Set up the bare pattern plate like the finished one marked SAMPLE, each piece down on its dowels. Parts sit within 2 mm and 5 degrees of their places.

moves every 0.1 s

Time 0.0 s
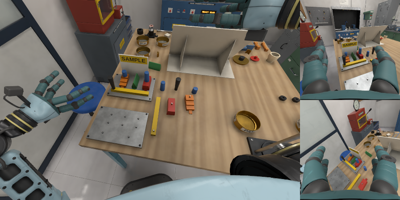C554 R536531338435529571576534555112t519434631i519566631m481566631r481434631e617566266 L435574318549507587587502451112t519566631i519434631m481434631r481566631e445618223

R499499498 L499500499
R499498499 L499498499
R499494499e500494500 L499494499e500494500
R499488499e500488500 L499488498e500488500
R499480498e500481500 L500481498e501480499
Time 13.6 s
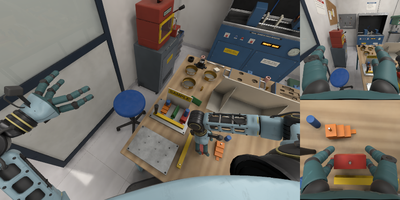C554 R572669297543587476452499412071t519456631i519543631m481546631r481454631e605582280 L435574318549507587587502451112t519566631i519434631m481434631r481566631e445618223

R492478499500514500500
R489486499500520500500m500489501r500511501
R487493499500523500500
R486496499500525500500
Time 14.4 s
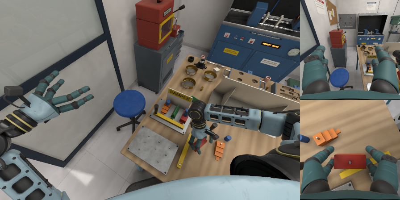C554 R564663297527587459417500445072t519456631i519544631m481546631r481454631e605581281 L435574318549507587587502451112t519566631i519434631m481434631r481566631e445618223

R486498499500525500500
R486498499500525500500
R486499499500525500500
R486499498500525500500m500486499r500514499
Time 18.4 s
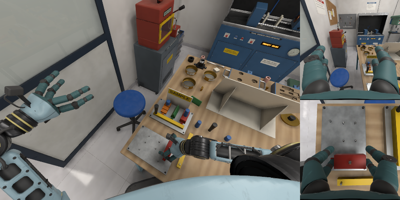C554 R520667295457587526552500586072t519456631i519544631m481545631r481455631e609589256 L435574318549507587587502451112t519566631i519434631m481434631r481566631e445618224

R500503499
Rm500477498
Rr500523498
hold
Rr500524498
Rm500476498
R499502499500500501500
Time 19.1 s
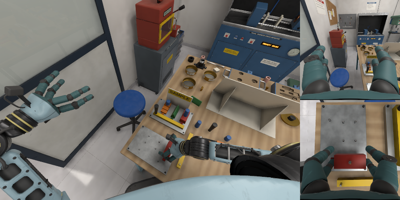C554 R520668295457587526552500586072t519456631i519544631m481545631r481455631e609589256 L435574318549507587587502451112t519566631i519434631m481434631r481566631e445618223

R499504498
R498506498m500476497r500525497
R499506498501500501500
R499507499
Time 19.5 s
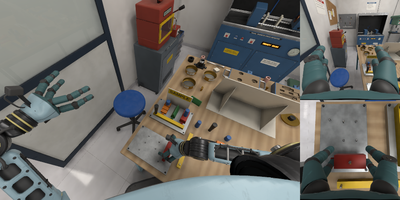C554 R519670295456586526552500586072t519456631i519544631m481545631r481455631e608590256 L435574318549507587587502451112t519566631i519434631m481434631r481566631e445618223

R500507499m500475497
R499506499
R500507499r500525497
R500506499
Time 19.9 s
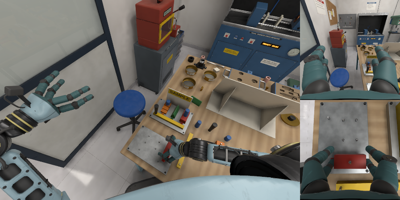C554 R519672295456586527552500586072t519456631i519544631m481545631r481455631e607591255 L435574318549507587587502451112t519566631i519434631m481434631r481566631e445618223

Rm500474497
hold
Rr500526497
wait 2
R500500499t500489500i500511500m500484501r500515501
Rm500486501r500513501
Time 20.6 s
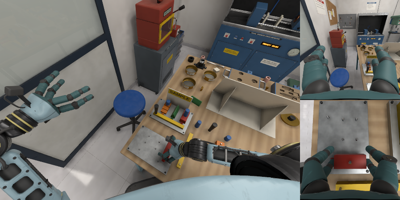C554 R519673295456586527552500586075t519454631i519546631m481545631r481455631e607592255 L435574318549507587587502451112t519566631i519434631m481434631r481566631e445618223

Rm500488502r500511502
Rm500490502r500509502
Rm500491502r500508502
Rm500493501r500506501
Rm500495501r500504501
R499500499m500496501r500503501
Rm500498500r500501500
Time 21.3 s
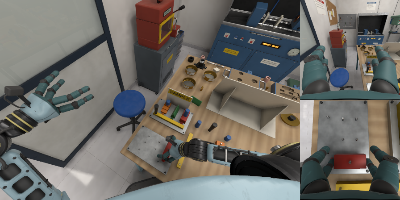C554 R519673295456586527552500586094t519445631i519555631m481547633r481453633e607592255 L435574318549507587587502451112t519566631i519434631m481434631r481566631e445618223

Rm500499500r500499500
Rm500501500r500498499
Rm500502500r500497499
Rm500504499r500496499
Rm500506499r500494499
Rm500506498
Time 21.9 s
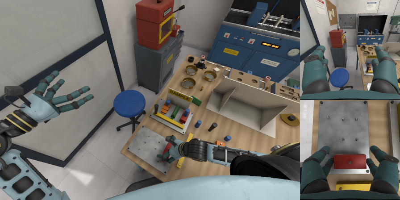C554 R519673295456586527552500586094t519445631i519555631m481551632r481448632e607592255 L435574318549507587587502451112t519566631i519434631m481434631r481566631e445618223

Rr500496499
Rm500503499
hold
R500495499500499500500
R501483499500497499500
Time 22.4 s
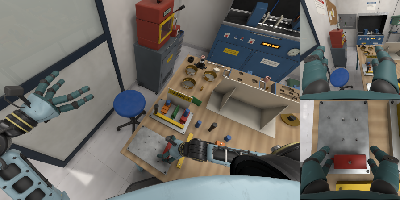C554 R519673295456586527552500586094t519445631i519555631m481555631r481445631e607592255 L435574318549507587587502451112t519566631i519434631m481434631r481566631e445618223

R504475500499493499500
R508478500499487497500
R512485501498481496500t500509500i500491500m500491500r500509500
R514492501498478495500t500512500i500488500m500488500r500512500
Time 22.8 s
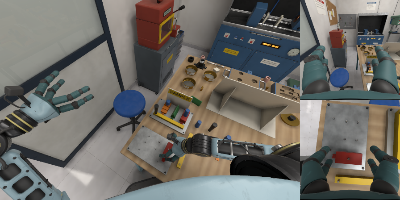C554 R522666295456587520541499591091t519446631i519554631m481554631r481446631e611585260 L435574318549507587587502451112t519566631i519434631m481434631r481566631e445618223

R515496501498476495500t500512500i500488500m500488500r500512500
R515497501498476495500t500512500i500489500m500488500r500511500
R515498501499475495500t500512500i500488500m500488500r500512500
R514498501499475494500t500512500i500488500m500488500r500512500
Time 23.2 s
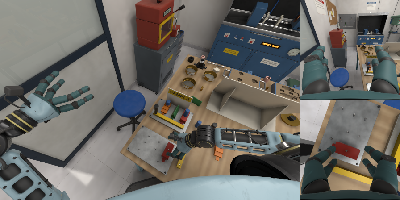C554 R527665295457590507515500599062t519462631i519540631m481539631r481460631e613579267 L435574318549507587587502451112t519566631i519434631m481434631r481566631e445618223

R514498501500475494500t500510500i500488500m500489500r500512500
R514498501500475494500t500505500i500495500m500495500r500505500
R514499501500475494500t500503500i500495500m500495500r500505500
R514499501501475494500t500504499i500494499m500494499r500506499
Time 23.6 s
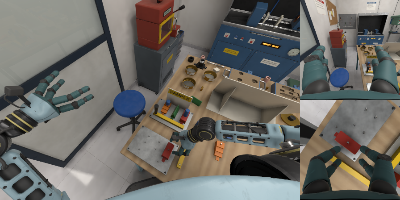C554 R532665296463593495486500599043t519471631i519531631m481530631r481470631e612577270 L435574318549507587587502451112t519566631i519434631m481434631r481566631e445618223

R514498500501475495500t500501500i500497500m500498500r500502500
R515498500502476495500i500499500m500499500
R514498500502476495500r500499500
R514499500502475495500
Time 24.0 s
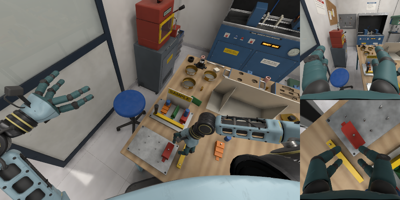C554 R537664296471595487460500591039t519472631i519528631m481528631r481472631e612576272 L435574318549507587587502451112t519566631i519434631m481434631r481566631e445618223

R514499500503475495500
R514499500503475495500
R514498500504476495500
R514498500504476495500
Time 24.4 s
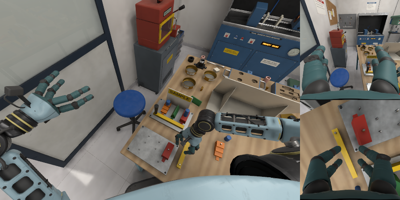C554 R542664296480597484435500576039t519472631i519528631m481528631r481472631e612575273 L435574318549507587587502451112t519566631i519434631m481434631r481566631e445618223

R514500500504476496500
R514504500504476496500
R512510500504479496500
R508518499503485497500
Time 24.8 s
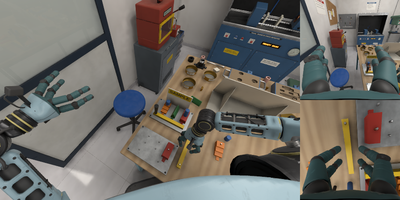C554 R546665296489598484418500557039t519472631i519528631m481528631r481472631e612575273 L435574318549507587587502451112t519566631i519434631m481434631r481566631e445618223

R504521499
R501516499
R500509499
hold
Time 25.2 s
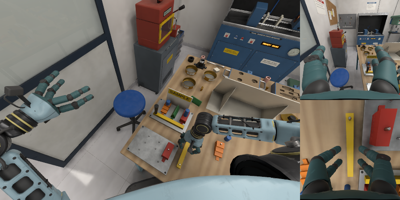C554 R548671296491598484414500551039t519472631i519528631m481528631r481472631e610578273 L435574318549507587587502451112t519566631i519434631m481434631r481566631e445618223

hold
hold
R499507499500499500500t500501500i500499500m500499500
R499515498t500504500i500496500m500496500r500504500
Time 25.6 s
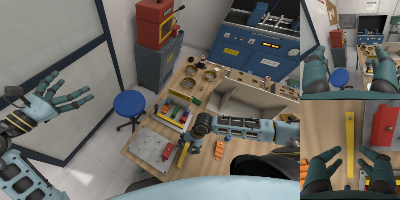C554 R548673296491598484413500550039t519472631i519528631m481528631r481472631e610579274 L435574318549507587587502451112t519566631i519434631m481434631r481566631e445618223

R499521498t500506498i500491498m500491498r500509498
R499523499t500505500i500495500m500495500r500504500
R499521499t500504500i500496500m500496500r500504500
R499518499t500504500i500494499m500494499r500506499
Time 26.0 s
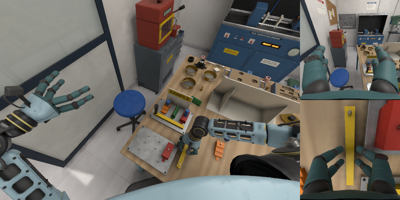C554 R547680296491598484413500550027t519478631i519521631m481521631r481478631e608583273 L435574318549507587587502451112t519566631i519434631m481434631r481566631e445618223

R500511498t500512496i500481494m500481494r500519494
Rt500503499i500495499m500496499r500504499
Rt500498501i500504501m500504501r500497501
R500501499t500501501i500497500m500497500r500503500
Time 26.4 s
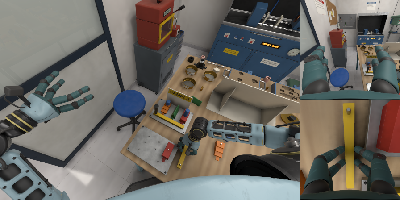C554 R548682296491598484413500550021t519481630i519518630m481518630r481481630e607585273 L435574318549507587587502451112t519566631i519434631m481434631r481566631e445618223

Rt500512496i500481493m500481493r500519493
Rt500522490i500468483m500467483r500532484
R499500499t500523488i500466479m500465479r500535479
hold
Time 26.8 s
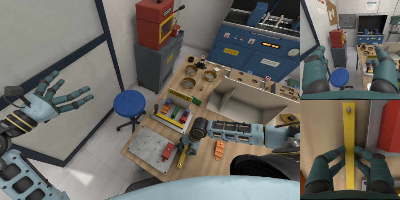C554 R548682296491598485413500550015t519484629i519515630m481515630r481484630e607585273 L435574318549507587587502451112t519566631i519434631m481434631r481566631e445618223

R499497499r500534480
R499494499t500521490
R500488499
R500484499
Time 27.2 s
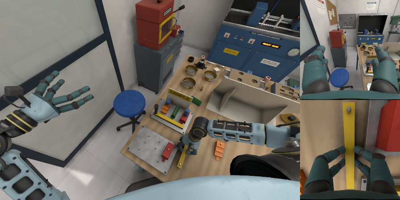C554 R547680296491598485413500550015t519484629i519515630m481515630r481484630e607584273 L435574318549507587587502451112t519566631i519434631m481434631r481566631e445618223

R500486499
hold
hold
hold
hold
